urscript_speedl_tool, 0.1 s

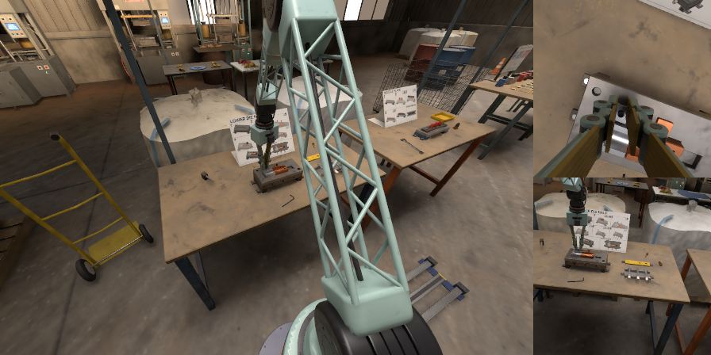R -11 661 850, 0 100 0, 79 0 62, 15. Base. Camera 775, 0 67 75, 100 0 0

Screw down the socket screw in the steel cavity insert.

speedl(in_tool([0.003, -0.012, 0.000, 0.00, 0.00, -0.85]), a=5)
rq_move(234)
set_base([0.000, 0.000, 0.00])
